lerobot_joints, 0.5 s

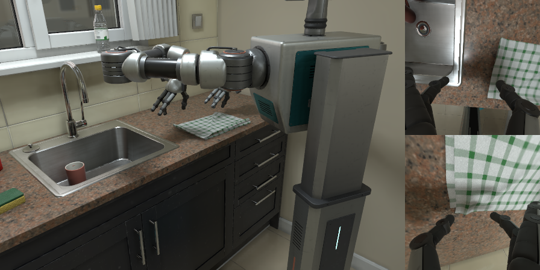R joints 82 5 -93 61 92 -65 -68, 720 29 229, 8 33 -94, -54 81 23, 68, tips 0 -44 145, 23 100 131, 0 42 147, -23 102 129. L joints 91 62 -91 109 -100 88 -17, 505 333 313, 14 10 -99, 43 -90 -3, 90, tips 0 55 145, 23 -103 129, 0 -52 147, -23 -102 129. Torso joints 779. Base. Camera -783 679 750, 86 -32 -39, -35 -94 -2
{"right_j1.pos": 81.6, "right_j2.pos": 5.4, "right_j3.pos": -92.7, "right_j4.pos": 60.9, "right_j5.pos": 91.7, "right_j6.pos": -64.6, "right_j7.pos": -68.2, "right_grip.pos": 54, "right_thumb_x.pos": 0.0, "right_thumb_y.pos": -44.1, "right_thumb_z.pos": 145.2, "right_index_x.pos": 23.0, "right_index_y.pos": 100.3, "right_index_z.pos": 131.3, "right_middle_x.pos": 0.0, "right_middle_y.pos": 41.7, "right_middle_z.pos": 147.0, "right_ring_x.pos": -23.0, "right_ring_y.pos": 102.2, "right_ring_z.pos": 129.2, "left_j1.pos": 90.6, "left_j2.pos": 61.9, "left_j3.pos": -91.3, "left_j4.pos": 109.2, "left_j5.pos": -99.7, "left_j6.pos": 88.1, "left_j7.pos": -17.0, "left_grip.pos": 71, "left_thumb_x.pos": 0.0, "left_thumb_y.pos": 54.8, "left_thumb_z.pos": 144.8, "left_index_x.pos": 23.0, "left_index_y.pos": -102.8, "left_index_z.pos": 128.9, "left_middle_x.pos": 0.0, "left_middle_y.pos": -52.4, "left_middle_z.pos": 146.6, "left_ring_x.pos": -23.0, "left_ring_y.pos": -102.3, "left_ring_z.pos": 128.9, "t1.pos": 779.3, "forward.pos": 0.0, "left.pos": 0.0, "turn_left.pos": 0.0}

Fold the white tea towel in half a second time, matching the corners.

{"right_j1.pos": 80.2, "right_j2.pos": 8.2, "right_j3.pos": -93.8, "right_j4.pos": 66.5, "right_j5.pos": 89.5, "right_j6.pos": -62.8, "right_j7.pos": -65.0, "right_grip.pos": 54, "right_thumb_x.pos": 0.0, "right_thumb_y.pos": -43.6, "right_thumb_z.pos": 145.2, "right_index_x.pos": 23.0, "right_index_y.pos": 103.1, "right_index_z.pos": 128.6, "right_middle_x.pos": 0.0, "right_middle_y.pos": 41.6, "right_middle_z.pos": 147.1, "right_ring_x.pos": -23.0, "right_ring_y.pos": 102.5, "right_ring_z.pos": 129.0, "left_j1.pos": 90.6, "left_j2.pos": 61.8, "left_j3.pos": -91.3, "left_j4.pos": 109.2, "left_j5.pos": -99.7, "left_j6.pos": 88.1, "left_j7.pos": -16.9, "left_grip.pos": 71, "left_thumb_x.pos": 0.0, "left_thumb_y.pos": 54.8, "left_thumb_z.pos": 144.4, "left_index_x.pos": 23.0, "left_index_y.pos": -103.0, "left_index_z.pos": 128.7, "left_middle_x.pos": 0.0, "left_middle_y.pos": -53.5, "left_middle_z.pos": 146.3, "left_ring_x.pos": -23.0, "left_ring_y.pos": -102.4, "left_ring_z.pos": 128.9, "t1.pos": 779.3, "forward.pos": -0.1, "left.pos": 0.0, "turn_left.pos": 0.0}
